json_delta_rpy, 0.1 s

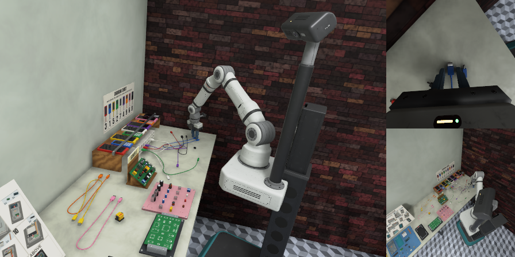R 561 -324 819, -5 -19 -98, -96 29 -1, 28. Base. Camera -156 1207 1549, 40 -84 -37, -87 -47 12

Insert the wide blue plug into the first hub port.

{"arm": {"position": {"x": 0.0, "y": -0.1, "z": -1.7}}}
